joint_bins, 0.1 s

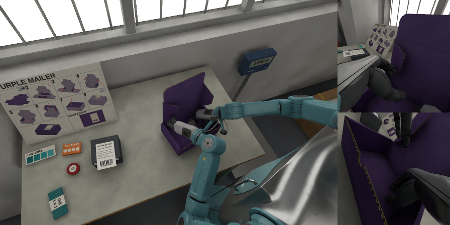R joints 39 30 -66 103 18 -59 42, 455 -70 17, 3 2 -100, 89 45 3, 20, tips 17 32 123, 21 67 126, 4 66 125. L joints 17 10 -48 115 -31 -80 114, 479 39 131, 57 -48 -67, -65 -76 0, 58, tips 15 -9 124, 22 -80 125, 4 -85 125. Torso joints 350. Base. Camera 194 362 881, 40 -34 -85, -58 -81 5

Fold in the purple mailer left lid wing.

128 128 128 128 128 128 128 56 128 127 129 128 128 128 128 128 128 119 142 132 141 135 135 126 156 128 128 128 128 127 128 128 128 128 128 128 128 128
